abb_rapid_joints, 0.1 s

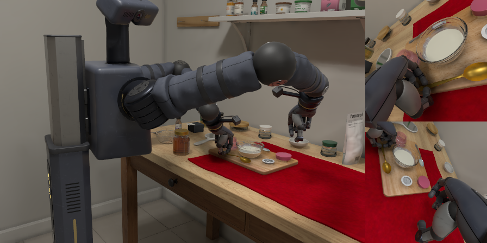R joints -56 132 47 90 139 -46 -45, 573 -224 907, -1 0 -100, 47 88 0, 34, tips 16 13 110, 15 81 110, 6 44 74, -10 40 66, -22 39 60. L joints 96 15 -112 113 58 -94 132, 478 40 782, 2 0 -100, -87 -50 -2, 0, tips 17 -36 106, 19 -54 107, 7 -44 67, -10 -41 60, -21 -41 54. Torso joints 556. Base. Camera -241 -1083 1230, 42 88 -23, 91 -43 2
T_ROB_R: MoveAbsJ [-55.9,132.0,47.2,90.2,138.8,-45.6,-44.8], vmax, fine, tool0;
T_ROB_R: g_MoveTo 33.9;
T_ROB_R: Set_thumb [15.5,13.1,110.2];
T_ROB_R: Set_index [15.4,80.5,110.5];
T_ROB_R: Set_middle [6.0,43.6,74.4];
T_ROB_R: Set_ring [-9.8,40.0,66.3];
T_ROB_R: Set_little [-21.5,38.9,59.6];
T_ROB_L: MoveAbsJ [96.3,14.7,-111.5,112.9,58.0,-93.8,132.2], vmax, fine, tool0;
T_ROB_L: g_MoveTo 0.0;
T_ROB_L: Set_thumb [17.4,-35.6,106.3];
T_ROB_L: Set_index [18.9,-54.3,107.3];
T_ROB_L: Set_middle [6.6,-43.6,66.6];
T_ROB_L: Set_ring [-9.7,-40.8,59.8];
T_ROB_L: Set_little [-21.3,-40.7,54.0];
Set_torso [556.0];
Set_base [0.0,0.0,0.0];

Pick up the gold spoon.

T_ROB_R: g_MoveTo 33.7;
T_ROB_R: Set_thumb [15.5,13.0,110.2];
T_ROB_R: Set_index [15.2,80.6,110.3];
T_ROB_R: Set_middle [6.0,43.9,74.7];
T_ROB_R: Set_ring [-10.3,40.4,66.1];
T_ROB_R: Set_little [-21.3,38.9,59.7];
T_ROB_L: MoveAbsJ [97.9,15.0,-109.5,114.5,60.2,-95.7,132.0], vmax, fine, tool0;
T_ROB_L: Set_thumb [18.4,-39.9,104.2];
T_ROB_L: Set_index [19.5,-51.8,106.3];
T_ROB_L: Set_middle [6.5,-43.6,67.1];
T_ROB_L: Set_ring [-9.8,-41.0,59.6];
T_ROB_L: Set_little [-21.0,-40.6,53.8];
